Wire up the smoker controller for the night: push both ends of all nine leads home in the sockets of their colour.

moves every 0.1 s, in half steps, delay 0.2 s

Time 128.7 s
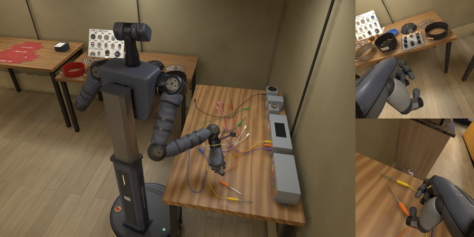C537 R559772500533594493480500402012t518528606i517567608m506543574r490540566l479539560e474733498 L407752698534594499499500400012t517473607i517434608m506456574r490460566l479461560e347741614

R536492559500460500500e528492481
R539488575500452500500e536488477
R540486587500446500500e542490480
R537486593500442500500e547490482
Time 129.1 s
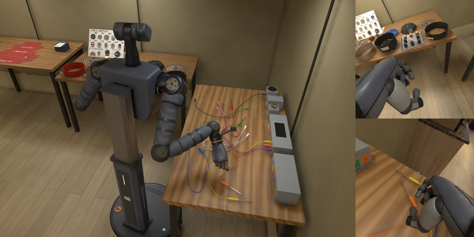C537 R565771510534594500501500400012t518528606i517567608m506543574r490540566l479539560e479733496 L407752698534594499499500400012t517473607i517434608m506456574r490460566l479461560e347741614

R533484595500442500500e548490481
R527484596500442500500e553488483
R523484598502442500500e555486485
R519484599502442500500e559488488
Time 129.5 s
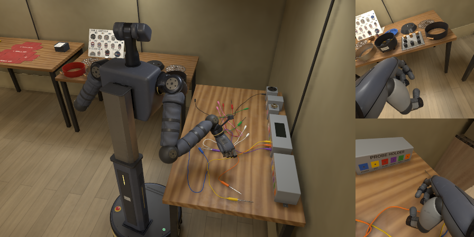C537 R574767531530594514543499410012t518528606i517567608m506543574r490540566l479539560e490731492 L407752698534594499499500400012t517473607i517434608m506456574r490460566l479461560e347741614

R515482599500442500500e564488494
R511482599500442500500e568486498
R509484602502442500500e572486501
R505484602502444500500e577486507
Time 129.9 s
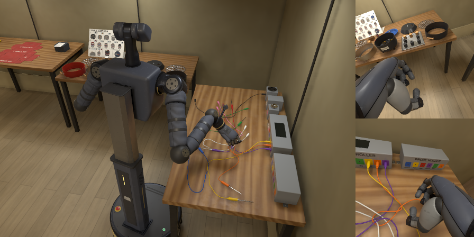C537 R578764553521594525578499437012t518528606i517567608m506543574r490540566l479539560e503729490 L407752698534594499499500400012t517473607i517434608m506456574r490460566l479461560e347741614

R501482600502444500500e580482513
R499482600502442502500e582480519
R495484601500442502500e585478524
R489482601500442500500e585474532
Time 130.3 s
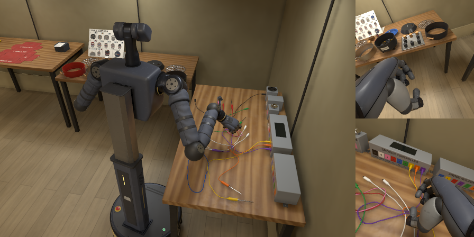C537 R579760576509594532597499476012t518528606i517567608m506543574r490540566l479539560e521725491 L407752698534594499499500400012t517473607i517434608m506456574r490460566l479461560e347741614

R485482600502442500500e586468536
R477484601502444502500e586466542
R471484597502444502500e583462551
R470484583502450500500
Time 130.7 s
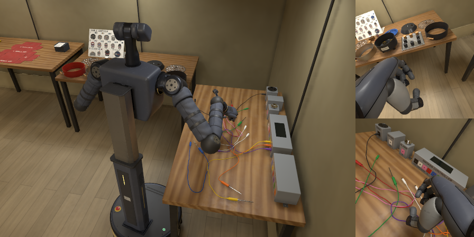C537 R576756599493594532598500521012t518528606i517567608m506543574r490540566l479539560e540720498 L407752698534594499499500400012t517473607i517434608m506456574r490460566l479461560e347741614

R468486567502458500500
R470490549500470502500
R475492534500482502500
R486496517502492500500
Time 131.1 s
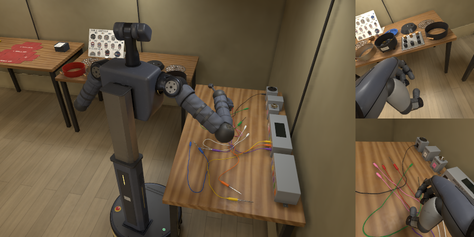C537 R569753617482594528583500556012t518528606i517567608m506543574r490540566l479539560e556712508 L407752698534594499499500400012t517473607i517434608m506456574r490460566l479461560e347741614

hold
R500500500
hold
hold
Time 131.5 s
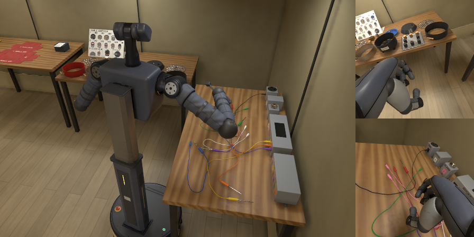C537 R565753622479594526578500563012t518528606i517567608m506543574r490540566l479539560e560710512 L407752698534594499499500400012t517473607i517434608m506456574r490460566l479461560e347741614

B504500500
B512500500
B521500499
B528500499
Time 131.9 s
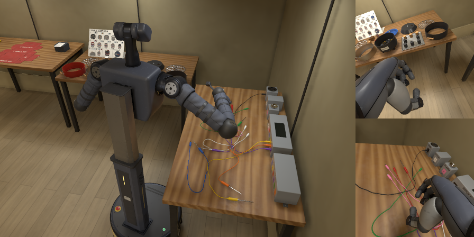C537 R565752622479594526578500563012t518528606i517567608m506543574r490540566l479539560e560711513 L407752698534594499499500400012t517473607i517434608m506456574r490460566l479461560e348741615

B536500498
B543500498
B549500497
B554500497
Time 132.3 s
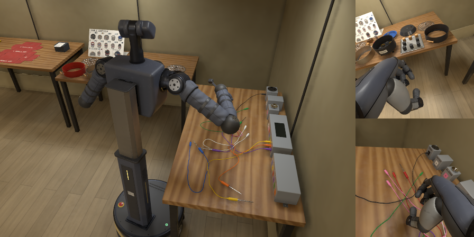C537 R571752632479594527578500562012t518528606i517567608m506543574r490540566l479539560e565711523 L413752709534594499499500400012t517473607i517434608m506456574r490460566l479461560e353741626

B559500497
B563500497
B566500496
B568500496
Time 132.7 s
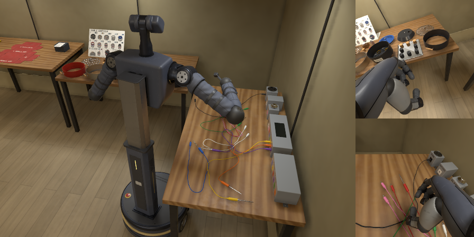C537 R582752653479594527579500562012t518528606i517567608m506543574r490540566l479539560e575711543 L424752731534594499498500400012t517473607i517434608m506456574r490460566l479461560e364741648

B569500496
B569500497
B568500497
B565500496
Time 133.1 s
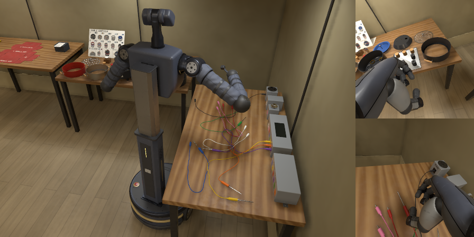C537 R596753679480594527579500561012t518528606i517567608m506543574r490540566l479539560e588711569 L439752758534594499497500400012t517473607i517434608m506456574r490460566l479461560e378741676

B562500496
B558500497
B552500497
B546500497
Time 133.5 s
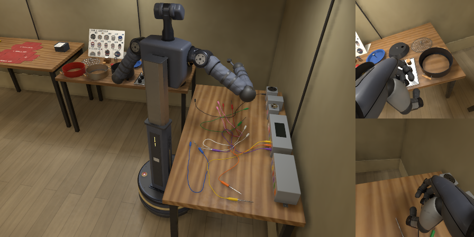C537 R610753704480594527580500560012t518528606i517567608m506543574r490540566l479539560e601711594 L454752785534594498496500400012t517473607i517434608m506456574r490460566l479461560e392741703

B540500498
B533500499
B526500499
B518500499
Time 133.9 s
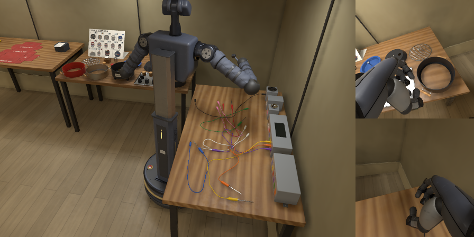C537 R620753721480594527580500560012t518528606i517567608m506543574r490540566l479539560e610711612 L465752804534594498495499400012t517473607i517434608m506456574r490460566l479461560e402741722

B509500500
B502500498
B499500490
B499500478
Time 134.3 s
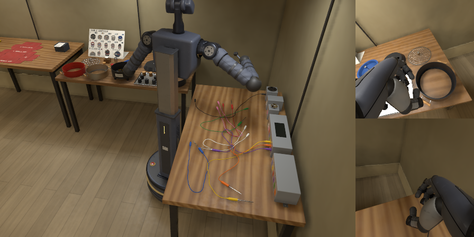C537 R625753729480594527580500559012t518528606i517567608m506543574r490540566l479539560e614711619 L470752812534594498495499400012t517473607i517434608m506456574r490460566l479461560e406741730

L502500500 B500500466
R504502500 B501500456
L504500502 B500500447
B500500439
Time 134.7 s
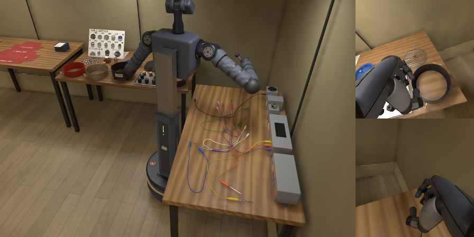C537 R627752720482594528584500554012t518528606i517567608m506543574r490540566l479539560e610711611 L478752812534594496489500401012t517473607i517434608m506456574r490460566l479461560e410741735

L500498498 B500500432
B500500427
R500500498 L502500500 B500500425
B500500424
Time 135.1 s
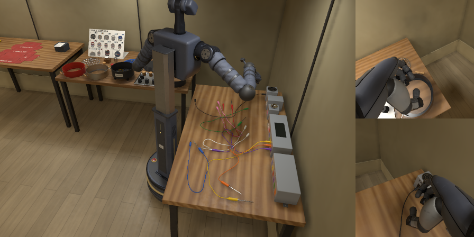C537 R634752694487594531593500538012t518528606i517567608m506543574r490540566l479539560e597710591 L504752813533594490471500404012t517473607i517434608m506456574r490460566l479461560e423741750

B500500425
B500500428
B500500433
R500500502 B500500439
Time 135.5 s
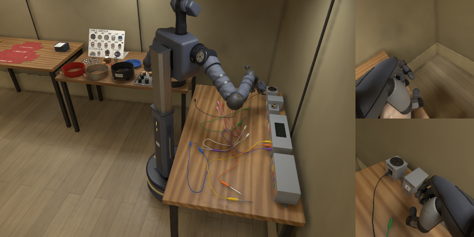C537 R635753661495594533599500515012t518528606i517567608m506543574r490540566l479539560e575710569 L537752807529594482449500414012t517473607i517434608m506456574r490460566l479461560e443741764

B500500446
B500500455
L498500500 B500500466
L496500502 B501500477
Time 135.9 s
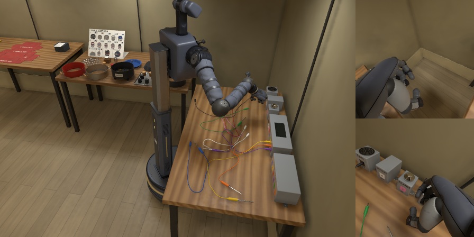C537 R630753634501594534600500496012t518528606i517567608m506543574r490540566l479539560e554710556 L562752796525594477434500425012t517473607i517434608m506456574r490460566l479461560e462741773

R500500502 B501500489
R500500504
hold
R500498502
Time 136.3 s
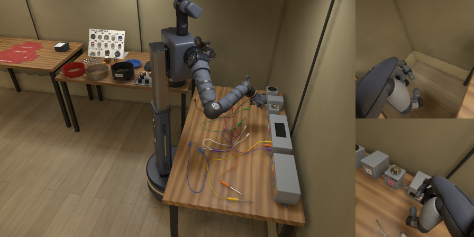C537 R627753624504594534599500488012t518528606i517567608m506543574r490540566l479539560e545711552 L571752790524594475428500431012t517473607i517434608m506456574r490460566l479461560e470741775

hold
hold
R498500498
R491504485500502496500
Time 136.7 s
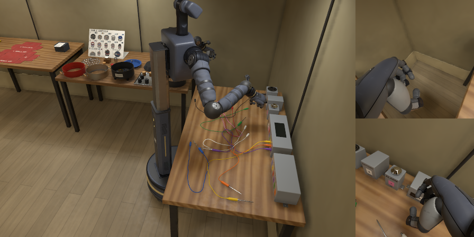C537 R628752625504594533599500489012t518528606i517567608m506543574r490540566l479539560e546711552 L571752791524594475428500431012t517473607i517434608m506456574r490460566l479461560e470741775

R479508468499506490500
R465514445498512482500
R451518426498518474500
R441522407495524468500
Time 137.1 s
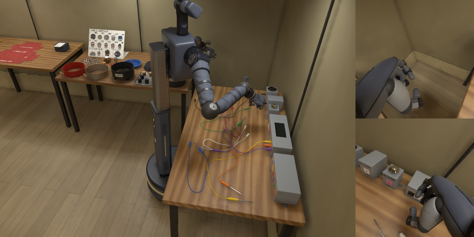C537 R626753621508594533599496487012t518528606i517567608m506543574r490540566l479539560e539712551 L571752791524594475428500430012t517473607i517434608m506456574r490460566l479461560e470741775

R434524396493528467500
R432524394491530469500
R434524396491532473500
R436526395494536476500
